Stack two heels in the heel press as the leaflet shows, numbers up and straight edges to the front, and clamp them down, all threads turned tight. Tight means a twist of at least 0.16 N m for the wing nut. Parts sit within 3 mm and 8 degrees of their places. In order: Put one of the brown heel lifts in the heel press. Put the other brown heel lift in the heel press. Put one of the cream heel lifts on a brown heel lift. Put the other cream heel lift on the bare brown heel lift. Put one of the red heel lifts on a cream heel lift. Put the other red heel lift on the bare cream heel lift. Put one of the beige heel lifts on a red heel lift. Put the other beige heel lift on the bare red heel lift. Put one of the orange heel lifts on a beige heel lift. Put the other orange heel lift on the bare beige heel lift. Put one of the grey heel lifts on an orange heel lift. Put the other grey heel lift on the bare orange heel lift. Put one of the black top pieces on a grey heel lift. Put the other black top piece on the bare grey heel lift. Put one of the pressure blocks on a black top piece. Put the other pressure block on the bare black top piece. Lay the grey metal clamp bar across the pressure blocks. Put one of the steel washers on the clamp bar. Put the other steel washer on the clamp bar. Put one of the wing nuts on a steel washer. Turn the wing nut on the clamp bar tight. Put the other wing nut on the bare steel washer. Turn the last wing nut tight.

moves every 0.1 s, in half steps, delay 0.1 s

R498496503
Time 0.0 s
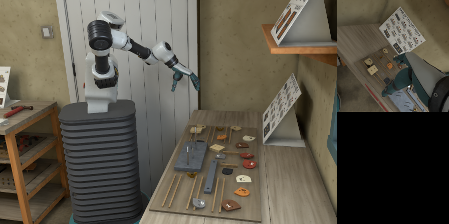C520 R516612647500600500599500515096t515488623i521606624m504606625r487607622l472604602e428539597

Rm500498500
Ri498500500m500481499r500489501l500498501
Ri496500500m500456485r500458494l502476507
Ri495500500m502445462r502437467l506446496
Rm502459456r503450448l507439468
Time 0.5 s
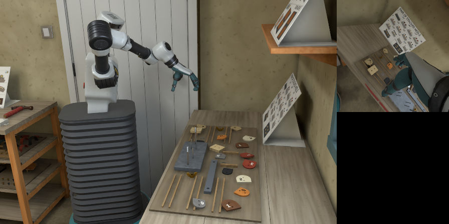C520 R516612647500600500599500515086t515488623i518605624m504572617r487577620l473589608e428539597

Ri498500500m502483469l505462455
Rl501489465
Rm500499494l500500486
Rm500500496r500500495l501500495
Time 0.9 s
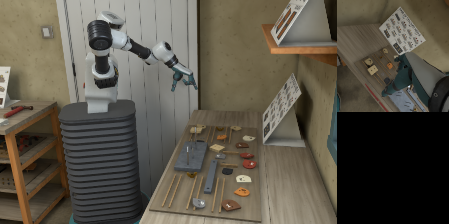C520 R516612647500600500599500515072t515488623i516605624m506544579r490540571l479538566e428539597

R499492502l501501496
R499484502r500501497l500501497e499494494
R498472503e499480494
R498460503e498464496
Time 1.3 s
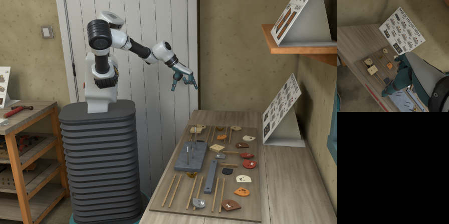C520 R516610647500600500599500515072t515488623i515605624m506544575r490540566l479539560e428536598

R496452502498500499500e496452502
R498444503e492444511
R498444503500500500500e492442514
R499450504e495450507
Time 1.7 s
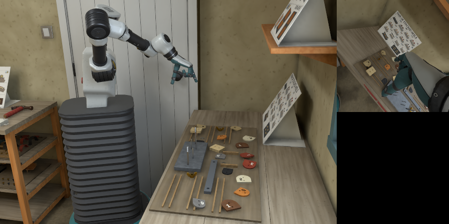C520 R516602646501600500599499515072t515488623i515605624m506544575r490541566l479539560e426526600

R500454503e500456500
R500456503e501458498
R500454503e500456500
R499454504e500454500
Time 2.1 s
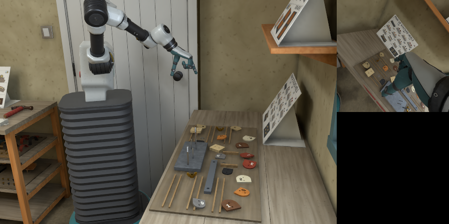C520 R516592647501600500599499515072t515488623i515605624m506544575r490541566l479539560e426514603

R499454504e501456498
R500452503e501456498
R500456503e502458497
R500456503e502460497
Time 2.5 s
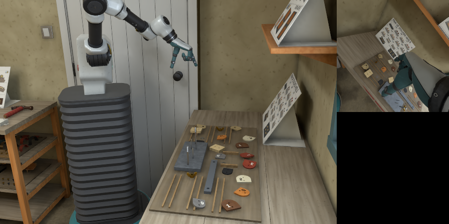C520 R516581647501600500599499515072t515488623i515605624m506544575r490541566l479539560e426501605

R500456503e501460496
R499458504e502462494
R499458504e502462494
R500456503e502460497
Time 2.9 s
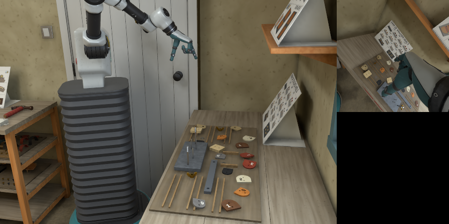C520 R516572647501600500599499515072t515488623i515605624m506544575r490541566l479539560e426491606

R500458503e503462495
R500460503e504464491
R500464503e506470485
R500474503e509480480
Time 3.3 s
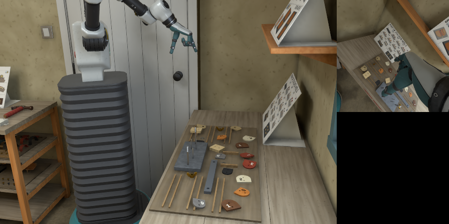C520 R516565647501600500599499515072t515488623i515605624m506544575r490541566l479539560e426484607

R500486503e507490483
hold
hold
R498496503500500500500
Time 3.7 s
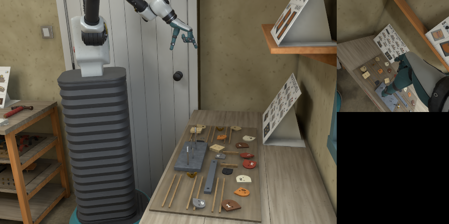C520 R516562647500600500599500515072t515488623i515605624m506544575r490541566l479539560e428480605

hold
hold
R500496503 B500499500
B500496500
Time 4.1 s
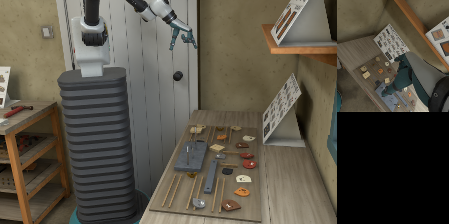C520 R516562647500600500599500515072t515488623i515605624m506544575r490541566l479539560e427480605

B500492500
B499487500
B499483500
B499479499
